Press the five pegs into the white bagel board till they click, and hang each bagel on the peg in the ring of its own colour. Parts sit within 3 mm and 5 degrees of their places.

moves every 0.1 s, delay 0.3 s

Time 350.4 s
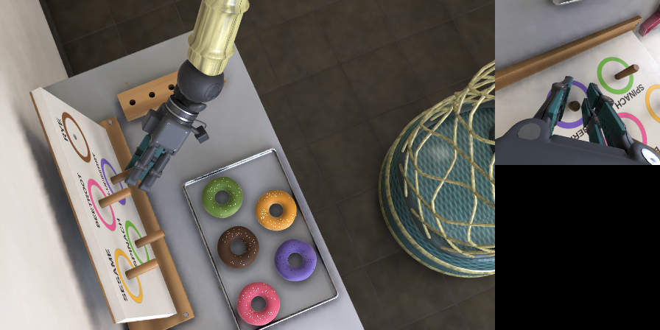C575 R450830330446552434517430430027e525708433

R521495513494512489500e506486509
R516494512493513487500
R515493513493513487500
R514492514493514487500
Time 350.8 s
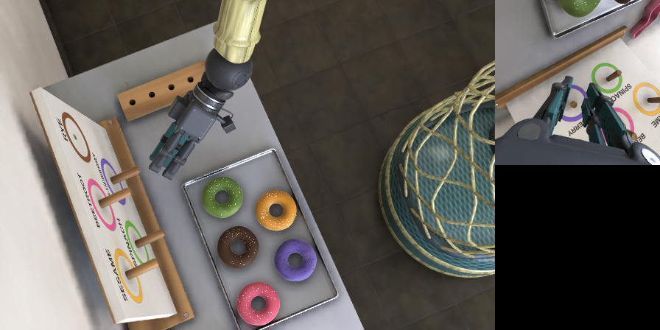C575 R463827336444553436506426433027e528699435

R513492515494514487500
R511492515494513487500
R509492516493513487500e508490518
R507492518493514487500e508491519
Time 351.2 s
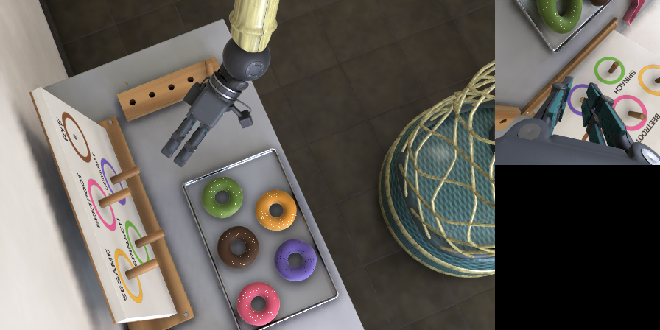C575 R469825342442558442479421443027e531694440

R507491519493514488500
R506491518493513488500
R505493518494513487500
R503493519494514487500
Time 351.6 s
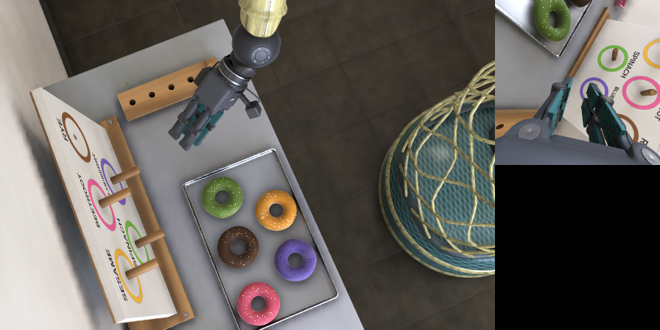C575 R474821349443563447453422458027e534689446

R503493519493514487500
R502494520493513487500
R501495520493513487500
R501496520493514487500
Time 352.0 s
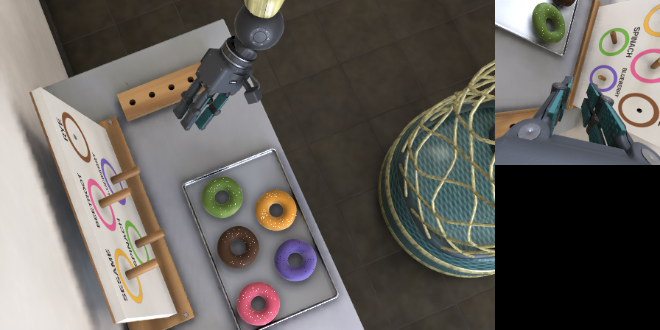C575 R476818358445568452433430477027e538684452

R501497520494513488500
R501499520494513488500
R501501520493514487500
R501502520493514487500
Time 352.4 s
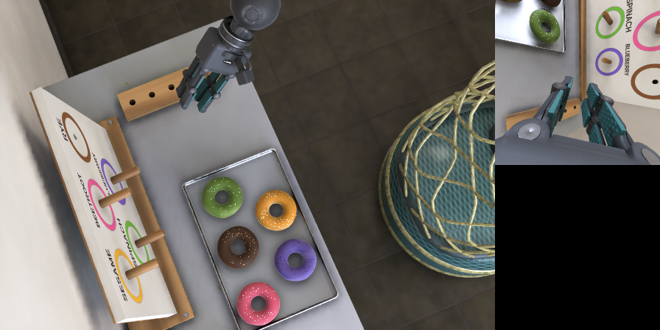C575 R476816367449573455418443500027e542680459

R501504520494513487500
R501506519494513488500
R501508518493513488500
R503511517493514487500
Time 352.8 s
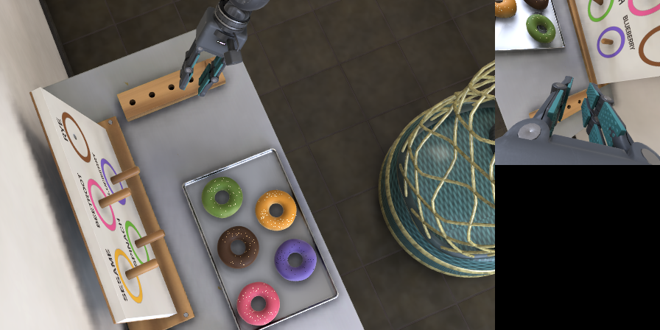C575 R477816376455578457411461523027e546678463

R504512517494514487500
R504513514494512488500
R504513511494511490500
R504513510496508493500
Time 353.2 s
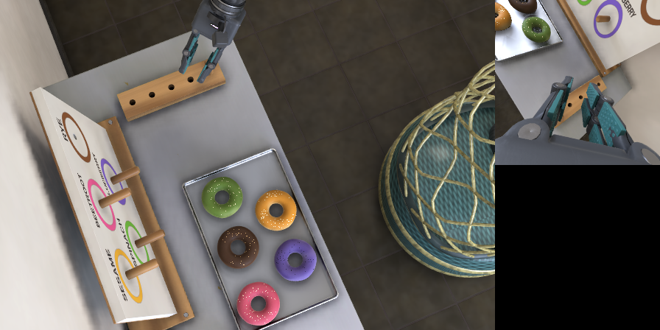C575 R478820384461581457412481544027e547678465

R504512509498505495500
R503508505
hold
hold
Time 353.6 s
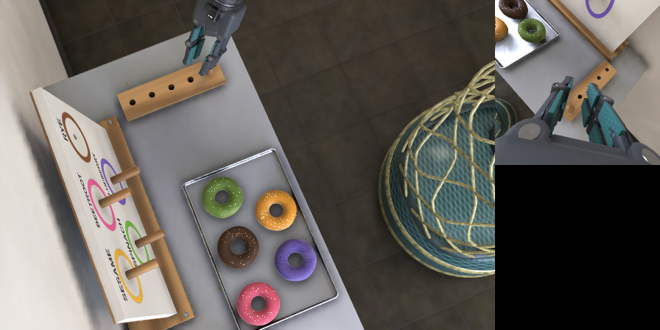C575 R479825389466583456419498558027e546680468

hold
hold
hold
hold
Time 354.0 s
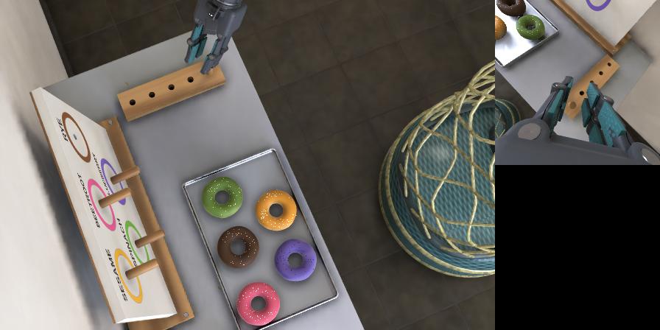C575 R480828391467583456420500560027e546682468

R500508499
R500517499
R500525500
R500527501
R500522500
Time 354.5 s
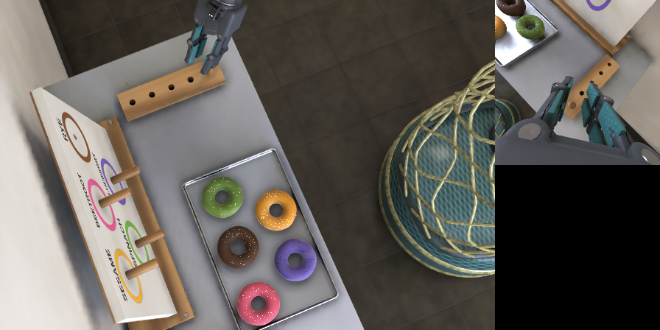C575 R480829391467583456420500560027e545683468

R501515499
R501507499
hold
hold
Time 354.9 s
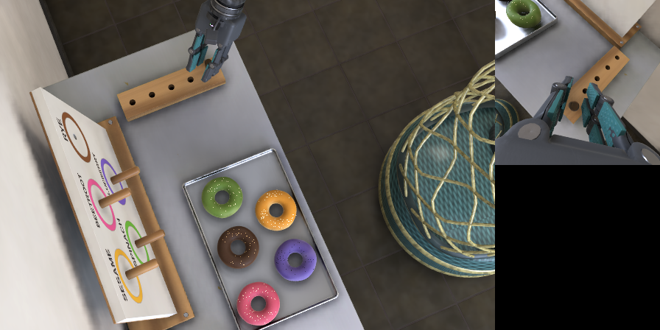C575 R479838391468584456420501560027e541693471

R500500499500500500472
R500500499
hold
hold
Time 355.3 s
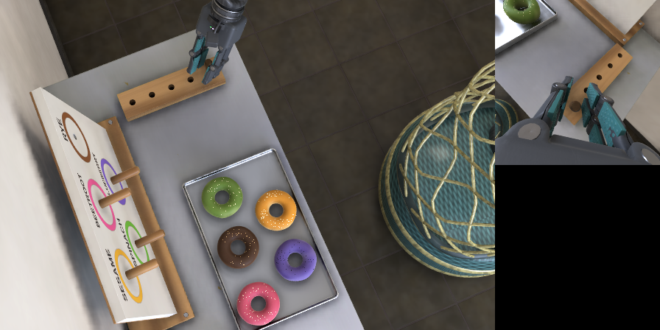C575 R480841391467583456420500560028e541695472

hold
hold
R500489500
R500478500500499501500
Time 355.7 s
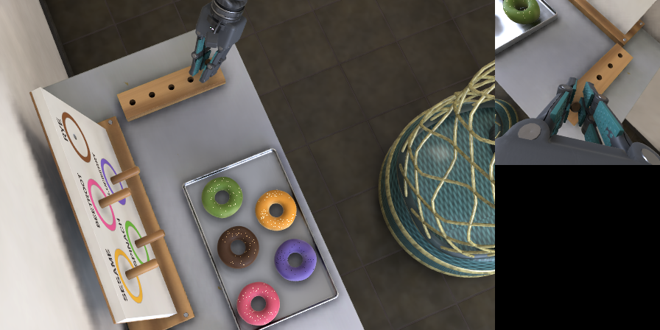C575 R480841391467583456420500560014e540696472

R501472498502496505500
R501470496504492509500
R499471496505490512500e513486510
R498475495505488513500e511493513
